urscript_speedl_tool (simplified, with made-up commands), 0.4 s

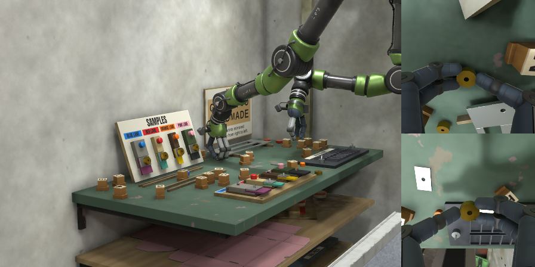R 344 355 2074, -1 100 0, 49 0 87, 18, tips 0 -18 129, 12 17 130, -12 17 130. L 58 432 2109, 2 100 -5, -51 5 86, 17, tips 0 17 130, 12 -16 131, -12 -17 132. Base. Camera 435, 0 16 99, 100 1 0

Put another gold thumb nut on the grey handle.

right: speedl(in_tool([-0.002, -0.011, 0.000, 0.00, 0.00, -0.04]), a=5)
right: rq_move(250)
right: set_thumb([0.000, 0.000, 0.000])
right: set_index([0.000, 0.000, 0.000])
right: set_middle([0.000, 0.000, 0.000])
left: speedl(in_tool([0.000, -0.005, -0.063, 0.00, 0.00, 0.00]), a=5)
left: rq_move(252)
left: set_thumb([0.000, -0.012, -0.007])
left: set_index([0.000, -0.002, -0.004])
left: set_middle([0.000, 0.005, -0.004])
set_base([0.000, 0.000, 0.000])
